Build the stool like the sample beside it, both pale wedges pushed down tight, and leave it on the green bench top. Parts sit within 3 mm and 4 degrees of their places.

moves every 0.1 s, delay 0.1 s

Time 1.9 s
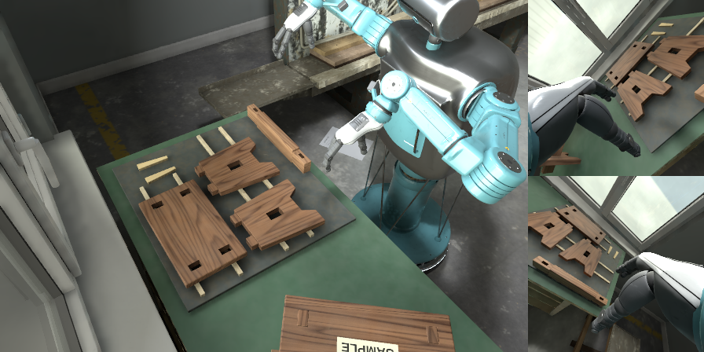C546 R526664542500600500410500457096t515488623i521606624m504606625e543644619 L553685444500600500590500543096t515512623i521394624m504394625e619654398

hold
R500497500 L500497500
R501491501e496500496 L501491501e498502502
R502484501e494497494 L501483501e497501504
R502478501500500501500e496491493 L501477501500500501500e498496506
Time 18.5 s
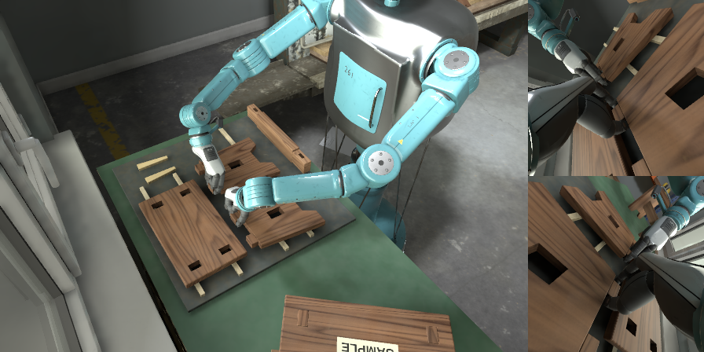C546 R462727461485598491553500415014t515527624i515567625m506544564e490670545 L480727432484598490552500415014t516473624i516433625m506457565e568669418

R515454510m500501499e485487527 L514456509m500499499
R519455513e487488526 L518457512
R523459515e490490525 L521459514
R526461517e491489524 L524461515
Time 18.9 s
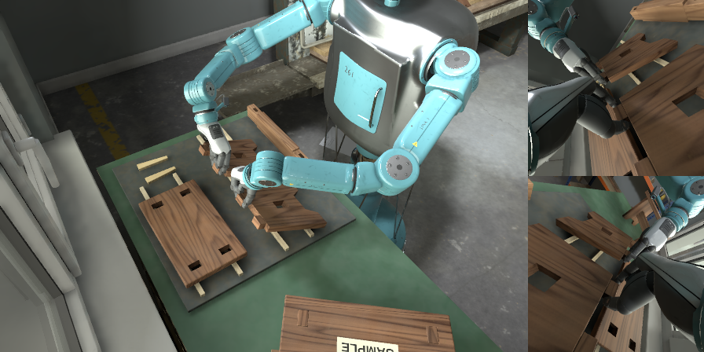C546 R469708466485598491553500415014t515527624i515567625m506545563e485665557 L487709435484598490553500415014t515473624i516433625m506456563e575665409

R529464519 L527465517
R532468521 L530468519
R535472522 L533471521e518489486
R537476523 L535475523e518490487
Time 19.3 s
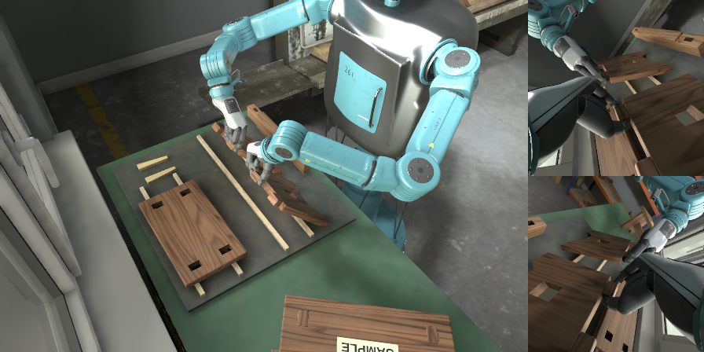C546 R482694473485598490553500415014t515527624i515567625m506545563e482661567 L498695443484598490553500415014t515473624i516433625m506456563e583660403

R538481524 L536480524e517493490
R540486525 L537484525e517495491
R538486524499500501500 L538486525
R533484521497500504500 L538487525499501501500
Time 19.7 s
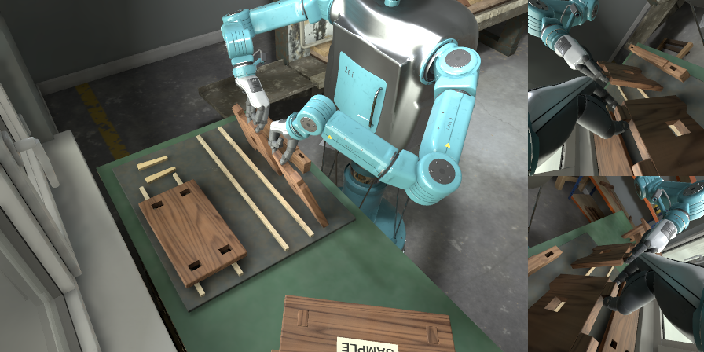C546 R498686483484598490553500415014t515527624i515567625m506545563e482660576 L514686452484598490553500415014t514474624i517434625m506456563e591658398

R517480515495500508500 L528484518497500505500
R496478508494499510500 L511476507494500510500t507466486m500499499
R475482504494499510500 L491477495493500511500
R461491502496500507500 L475487485494500509500
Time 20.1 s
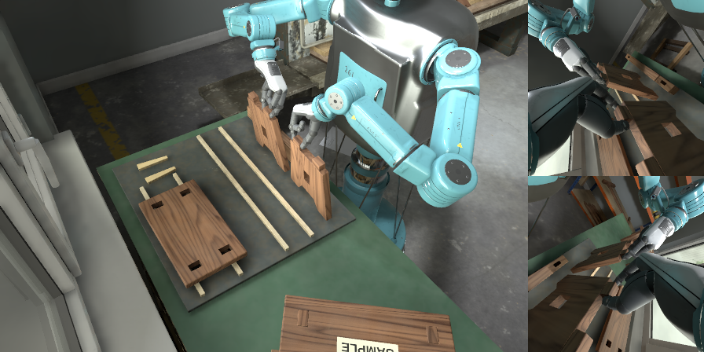C546 R501678489473595482553500415014t518526624i515566624m506545563e482656581 L523678457473595484552501415015t518474624i517434625m506455563e594655396

R456497502497500505500t500534486 L467495480495500506500
R459499502498500505500 L467498479496501504500t499465485i505532485
R465501502498500504500 L472501482497500504500
R470505502498500503500 L478506485497500503500
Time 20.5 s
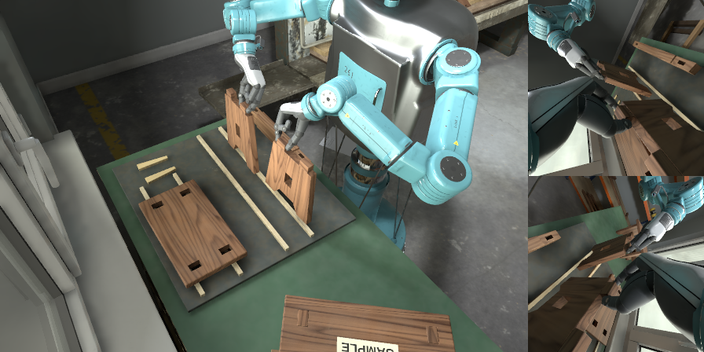C546 R484677490465591478553500415014t517526624i515566624m506545563e483656587 L509677449465591479552500415015t520474624i515434625m506455562e590655398

R478510502499500503500 L485511490498500502500
R488515501 L492515495
R496516500 L497516499t498465486
R500514500t499534486 L501515499499500500500
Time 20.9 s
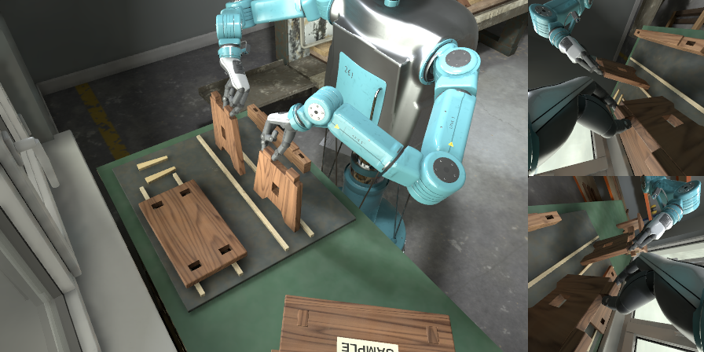C546 R475682490463590476553500415014t517527624i515567624m506545563e484658588 L503681446462590477552501415014t520473624i515433625m506455562e589658399

R501512501 L502515498
Lt501470488i507536485
hold
hold
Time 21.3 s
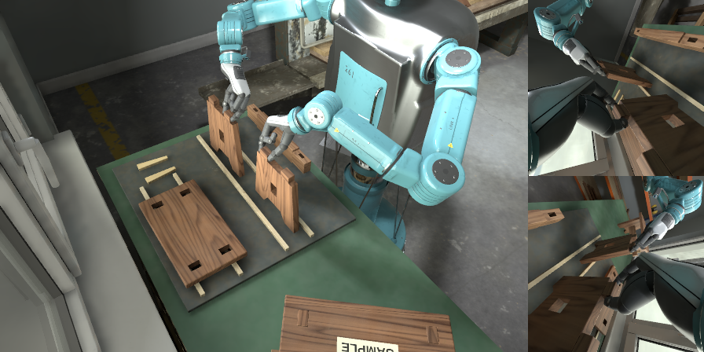C546 R476685490463589476553499415014t513528624i515568625m506545563e484659589 L502683447460589478552502414012t516469623i514429625m506455562e590659399

hold
L503509501499499498500t501473489i507539484
L503508507498499499500
L502507510498500500500
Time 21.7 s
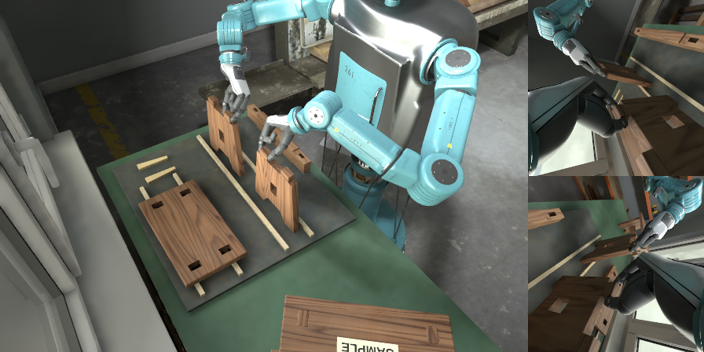C546 R476685490463590476553499415014t513528624i515568625m506545563e484659589 L503683449460589477552501415013t515469623i514429625m506455562e589659399

Rt505533487 L502505511498500501500
L502504510498500501500
L501503509
L500502506499500500500t502470487
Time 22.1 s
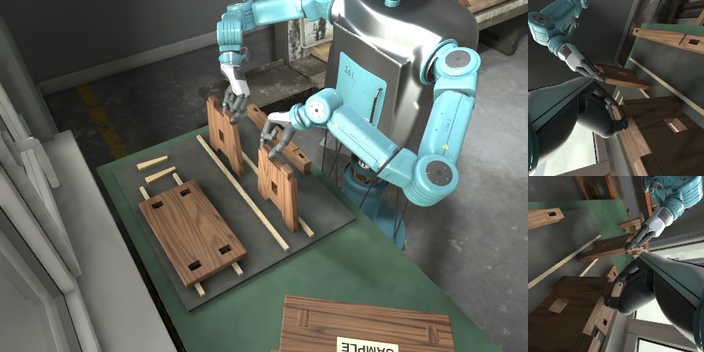C546 R476685490463590476553499415014t513527624i515567625m506545563e484659589 L503685453458587475552500415014t515472624i516432625m506455562e587661401

hold
hold
Lt504466487i505534485
R500500500500500500500 L500500500
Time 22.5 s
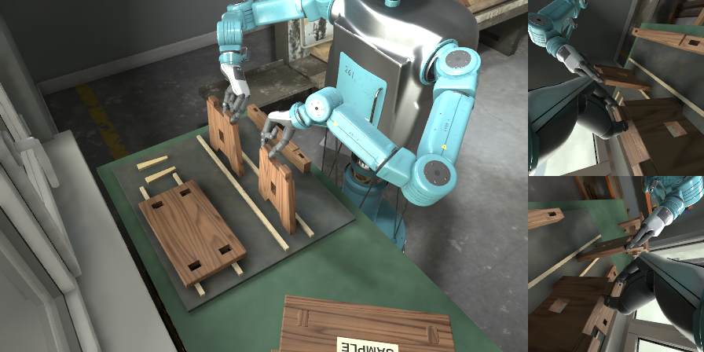C546 R476685490463590476553500415014t514527624i515567625m506545563e484659589 L503685453458587475552500415015t513474624i516434625m506455562e587661401

hold
L499500501t506465486i505533485
R500500501 L499500501
R500500500500500500500 L500499500
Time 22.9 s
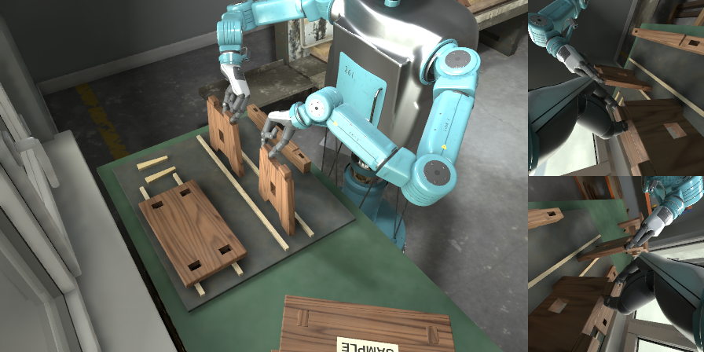C546 R476685490463590476553499415014t514527624i515567625m506545563e484659589 L503685453458587474552500415015t513474624i516434625m506455562e587661401

hold
hold
hold
hold
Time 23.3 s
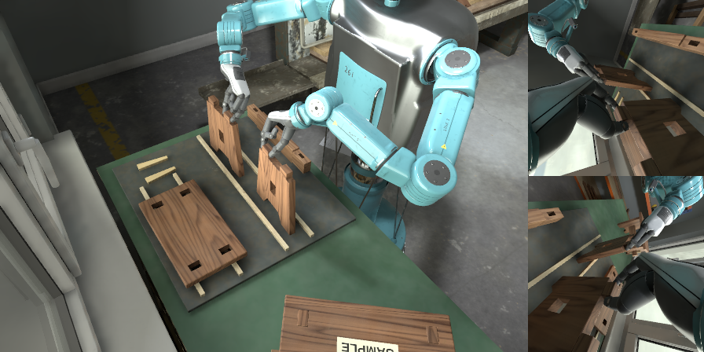C546 R476685489463589476553499415014t514527624i515567625m506545563e484659589 L503684453459587475552500415015t514474624i515434625m506455562e587660401

Rt503526491i504474491 L500500500t504473491i504525490
Rt501509498i501491498 Lt501490498i501509498
Rt500499500i500501500 Lt500501500i500499500
Rt500499500
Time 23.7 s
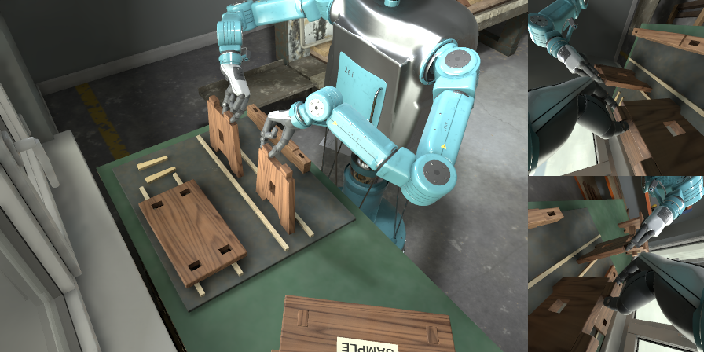C546 R476685489463589476553499415016t514526624i515569625m506545563e484659589 L503684453458587475552500415017t514475624i515432625m506455562e587660401

Rt500498500i501501500 Lt500502500i500499500
Rt500498500i500501500 Lt500503500i500499500
Rt500493500i500505500m500500502 Lt501506500i501496500m500501502
Rt501491500i500509500m500499505 Lt501509500i501491499m500501505
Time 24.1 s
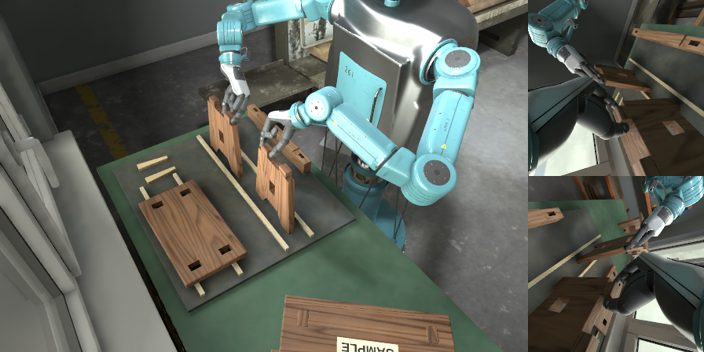C546 R476685490463589476553499415020t514523624i515572625m506545563e484659589 L503684453458587475552500415022t514478624i515428626m506455563e587660401

Rm500500506 Lt501506500i501491499m500501506
Ri500503500m500500506 Li500495500m500500506
R500499500i500499500m500500506 L500499500i500500501m500500506
R500491501501500500500 L500490500m500500505
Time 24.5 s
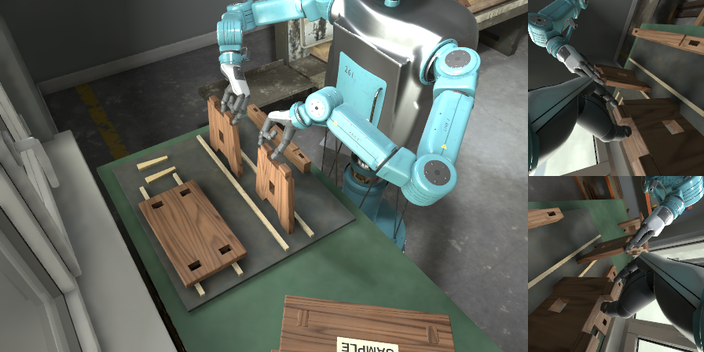C546 R476685490463590476553499415030t515516624i515579625m506544571e484659588 L503684453458587475552500415031t515484624i515420625m506456570e587660401

R499481502m500499503 L500480501i500502500m500501504
R500476502 L500475501
R500477501m500500501 L500477501m500500501
R500485500 L500485500
